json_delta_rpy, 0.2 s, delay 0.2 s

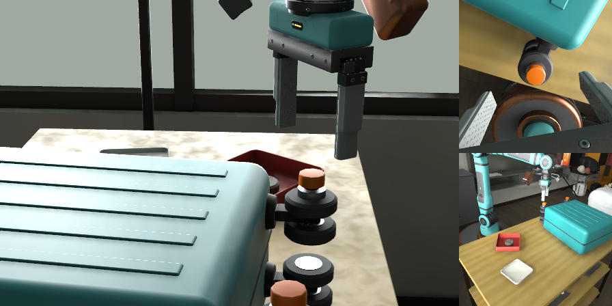R 598 142 218, 0 0 -100, 43 -90 0, 95. Camera 717 856 463, -4 -94 -35, -100 5 0

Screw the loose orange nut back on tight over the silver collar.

{"arm": {"position": {"x": 0.2, "y": -0.1, "z": 1.1}, "rotation": {"roll": -0.1, "pitch": 0.1, "yaw": 0.0}, "grip": 1.00}}
